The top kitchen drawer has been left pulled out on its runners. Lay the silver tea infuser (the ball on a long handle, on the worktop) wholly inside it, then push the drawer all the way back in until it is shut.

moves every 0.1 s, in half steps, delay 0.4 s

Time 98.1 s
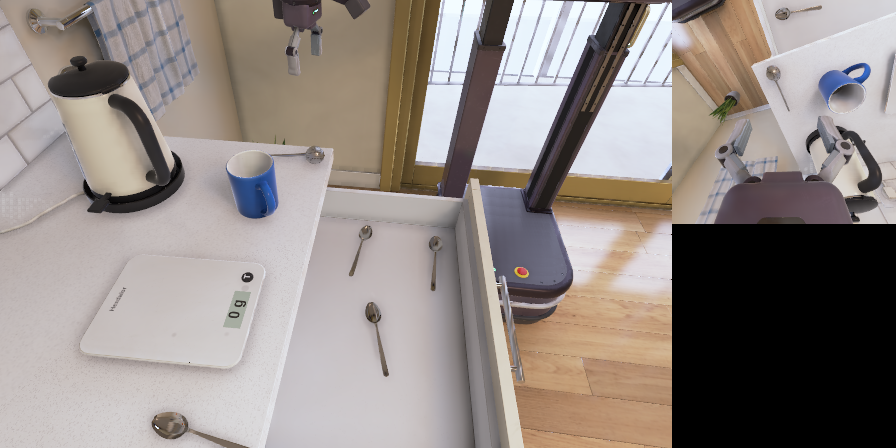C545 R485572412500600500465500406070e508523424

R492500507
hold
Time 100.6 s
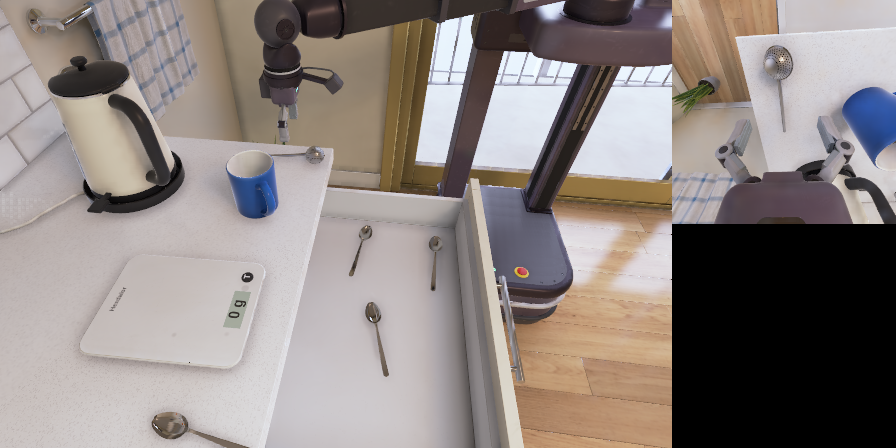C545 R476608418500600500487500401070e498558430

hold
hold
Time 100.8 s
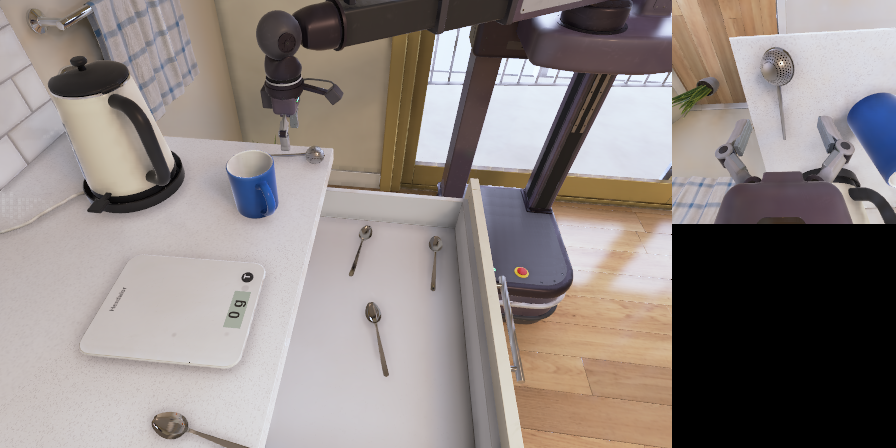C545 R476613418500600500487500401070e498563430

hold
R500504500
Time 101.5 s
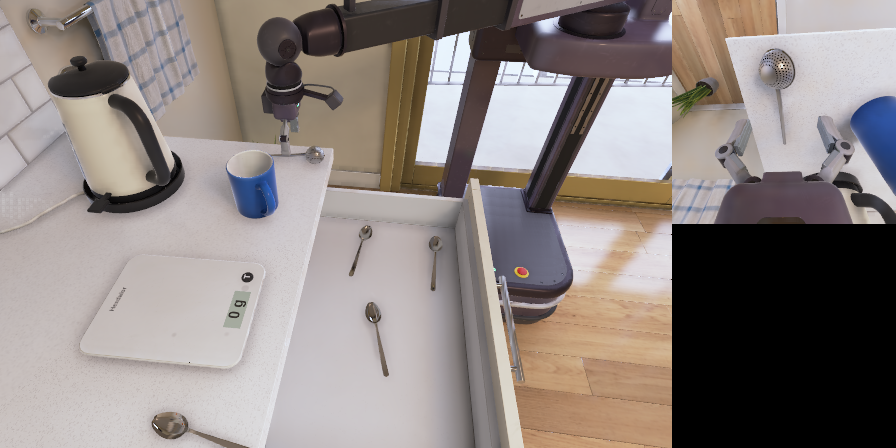C545 R476615418500600500487500401070e498566430

hold
hold
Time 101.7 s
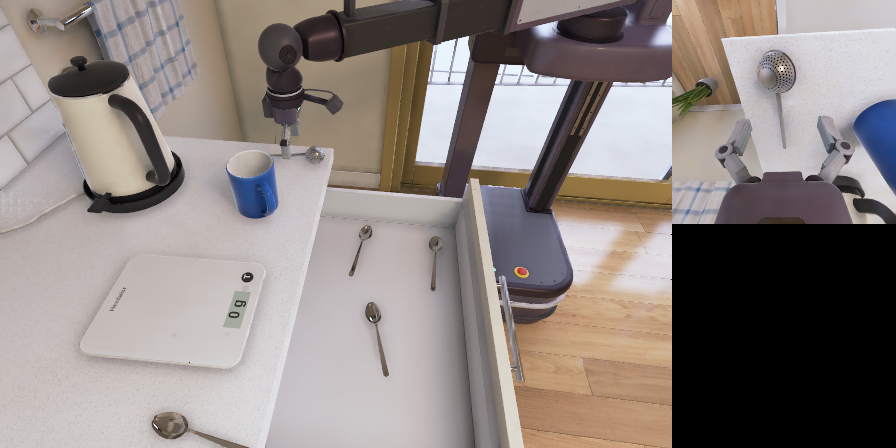C545 R476618418500600500487500401070e498569430

hold
hold
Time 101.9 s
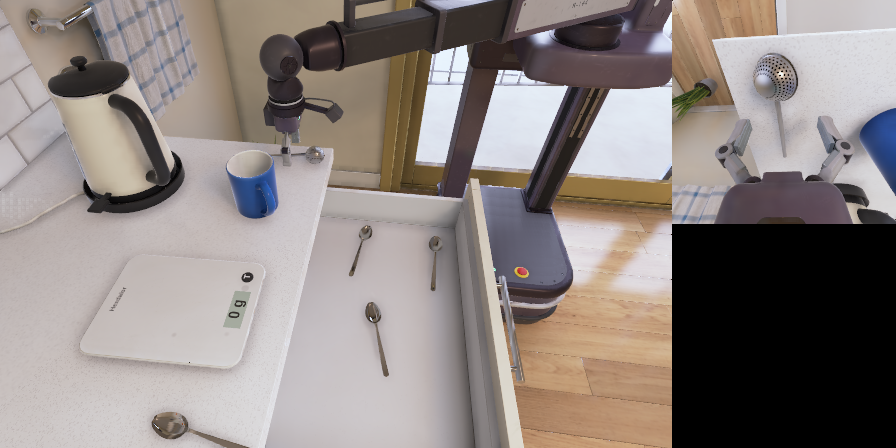C545 R476622418500600500487500401070e498573430

R500500504500500502472
R501500508500500502460
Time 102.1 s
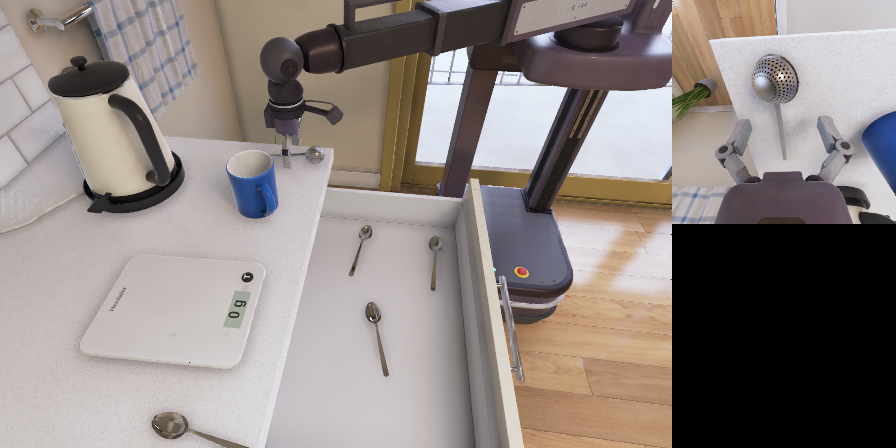C545 R476622418500600500487500401070e498574430

R500500506500500500460
R500500500500500500460
R500500498500500500460
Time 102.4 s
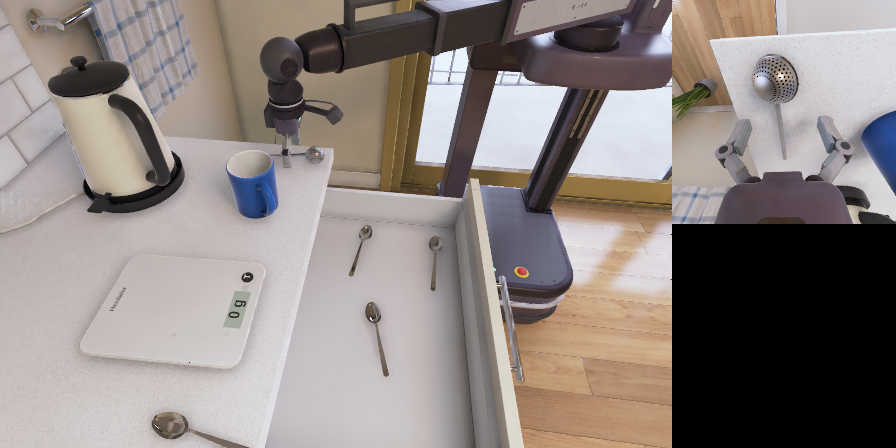C545 R476622419500600500487500401070e498573430

R500500500500500500461
hold
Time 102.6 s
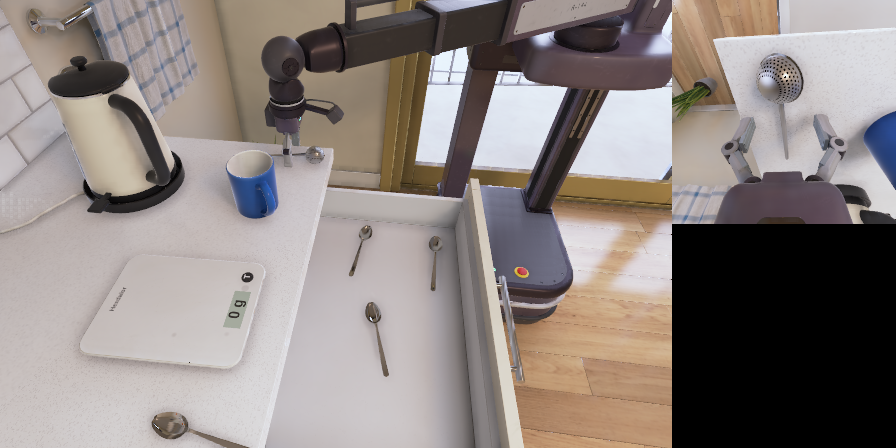C545 R476622420499600500487500401058e498573431

hold
hold
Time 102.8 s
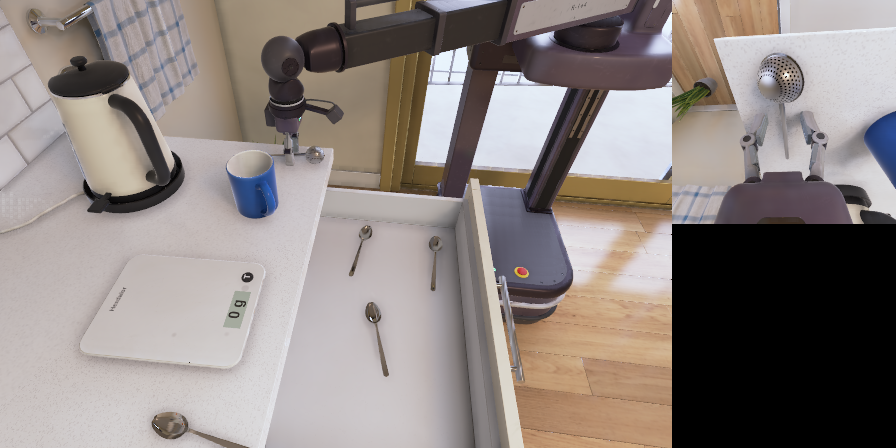C545 R476622419499600500487500401031e498573431

hold
hold
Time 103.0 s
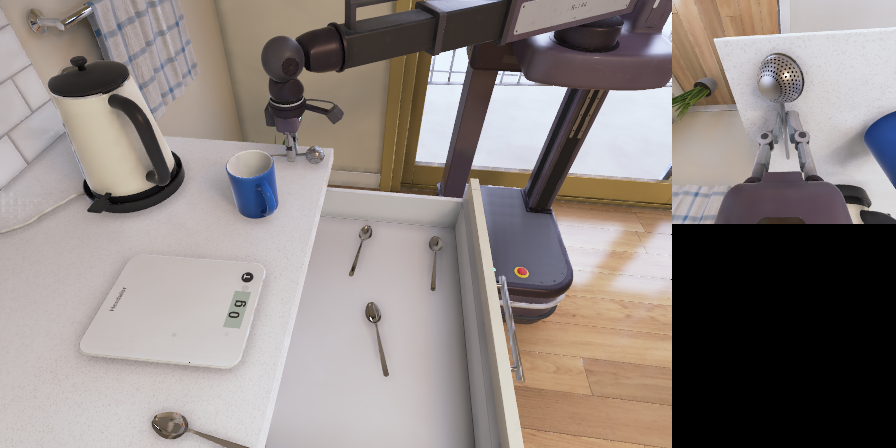C545 R476622420500600500487500401006e498573431

R500494500
R500482500e500482498
R500468500e500468498
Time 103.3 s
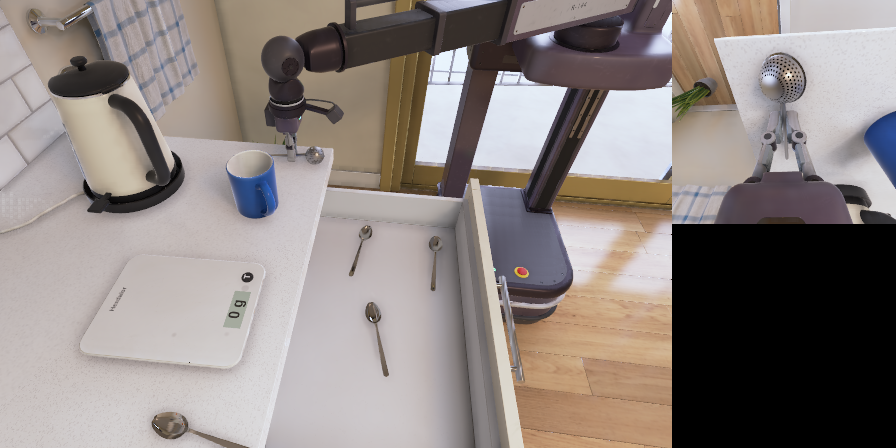C545 R476622420500600500487500401004e498573431

R500462500e500462498
R500468500e500468498
R500482500e500482498
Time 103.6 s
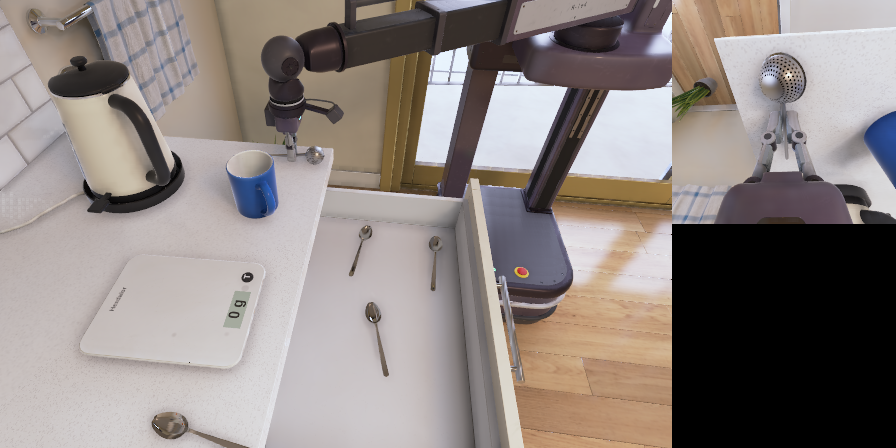C545 R476622420500600500487500401004e498573431

hold
hold
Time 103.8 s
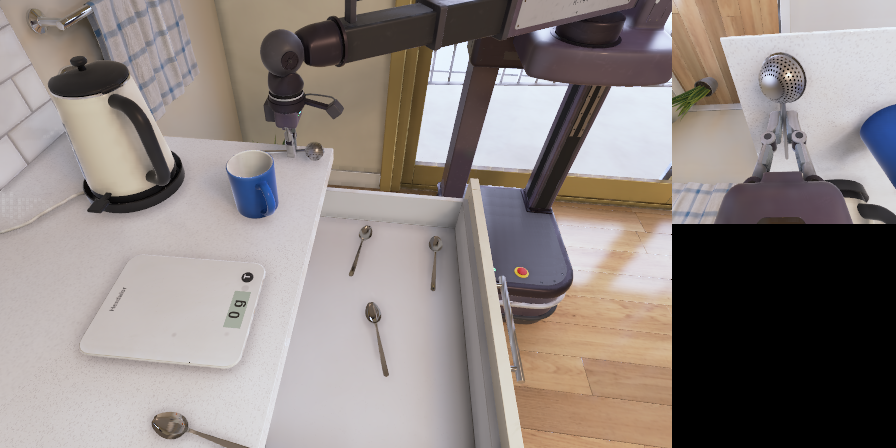C545 R476619420500600500487500401004e498570431

R515502485500508500500
R530500468500516500500
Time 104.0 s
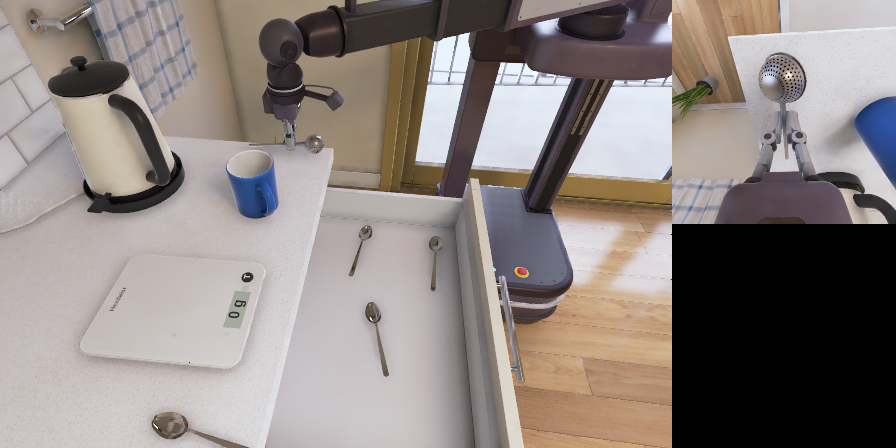C545 R476615420499600500487500401004e498566431

R545500453502524500500
R554500444500530500500
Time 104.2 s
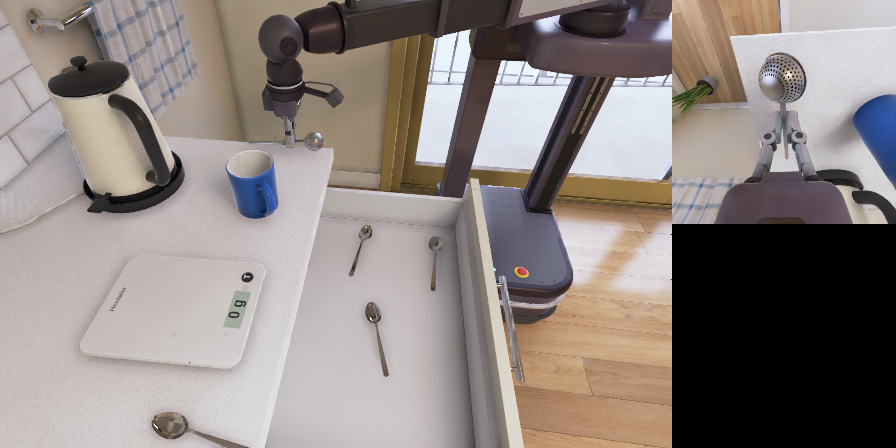C545 R476614420499600500487500401004e498565431

R558500440500534500500
R560498438500534498500
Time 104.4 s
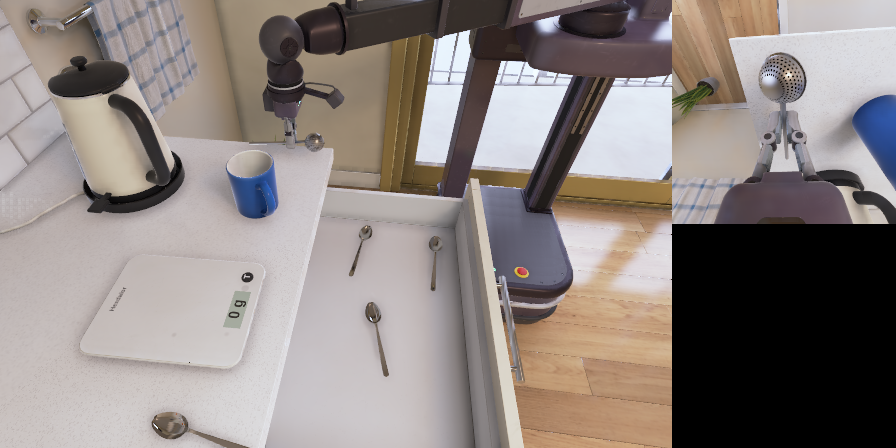C545 R477614418500600500485500401004e499565430

R560498438500534498500
R558500440500534500500
